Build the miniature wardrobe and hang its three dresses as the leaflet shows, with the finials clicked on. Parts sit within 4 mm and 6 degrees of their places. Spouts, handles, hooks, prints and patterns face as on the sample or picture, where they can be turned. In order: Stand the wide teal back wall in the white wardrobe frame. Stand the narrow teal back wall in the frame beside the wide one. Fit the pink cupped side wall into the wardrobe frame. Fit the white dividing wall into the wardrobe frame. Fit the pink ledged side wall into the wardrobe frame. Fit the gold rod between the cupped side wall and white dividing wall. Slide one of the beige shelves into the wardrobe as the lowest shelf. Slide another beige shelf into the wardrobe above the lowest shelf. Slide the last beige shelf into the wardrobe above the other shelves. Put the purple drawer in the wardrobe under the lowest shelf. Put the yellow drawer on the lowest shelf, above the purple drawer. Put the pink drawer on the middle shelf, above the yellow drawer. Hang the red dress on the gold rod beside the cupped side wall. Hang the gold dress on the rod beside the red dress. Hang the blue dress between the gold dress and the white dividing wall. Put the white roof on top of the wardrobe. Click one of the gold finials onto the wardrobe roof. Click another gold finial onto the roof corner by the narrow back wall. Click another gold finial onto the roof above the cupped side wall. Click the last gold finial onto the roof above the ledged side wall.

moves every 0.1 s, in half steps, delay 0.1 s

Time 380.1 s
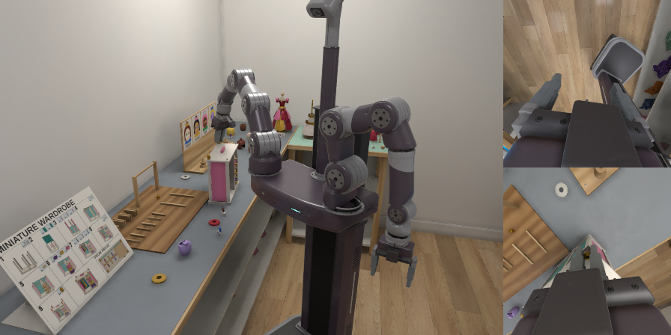C522 R458660722480596517567501574014e492570655 L607693494500600500414500551094e594568507

R496522498
R496524500
hold
hold
hold
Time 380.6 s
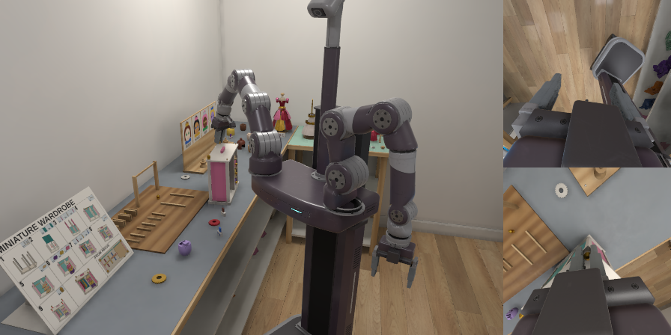C522 R458661722480596518567500574014e492570656 L608693494500600500414500551094e594569507

R496514498
R499508497
R499502497
R499496497
R499494497
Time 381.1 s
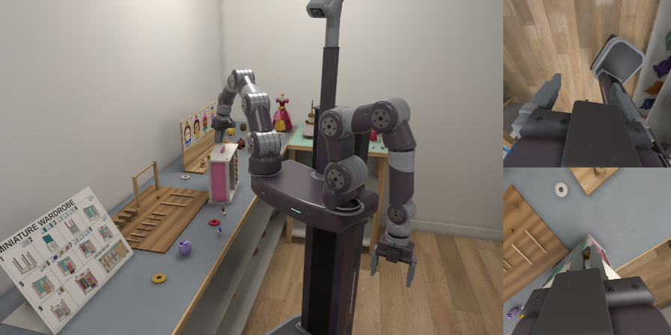C522 R458661722480596517567501574014e492570655 L607693494500600500414500551094e594569507

R499492497
hold
hold
R499494497
R499496497500500500514
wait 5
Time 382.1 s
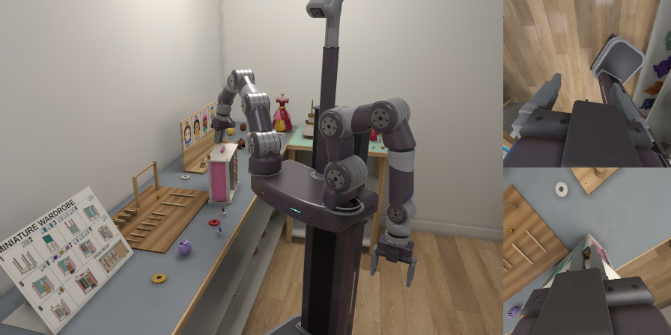C522 R458661722480597517567501574014e492570655 L607692494500600500414500551094e594568507

hold
hold
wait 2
R500486496
R500470496
R493458492502498501500
